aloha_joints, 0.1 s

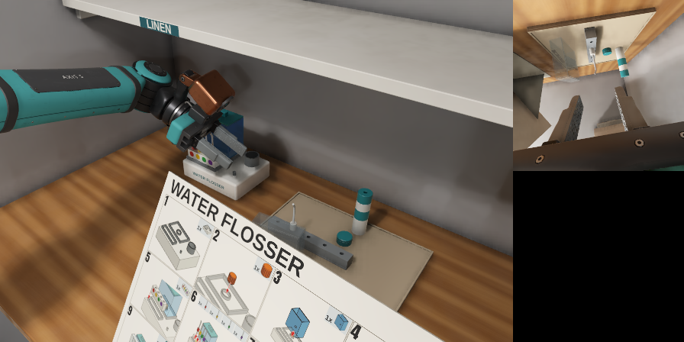R joints -11 -5 112 -64 84 106, 617 -97 1017, 14 -88 -45, 99 16 0, 45. Camera 92 -566 1456, 65 51 -56, 62 -79 0
[-0.189, -0.086, 1.954, -1.118, 1.465, 1.849, 0.41]

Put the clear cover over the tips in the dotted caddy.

[-0.053, -0.141, 2.035, -1.165, 1.333, 1.815, 0.41]
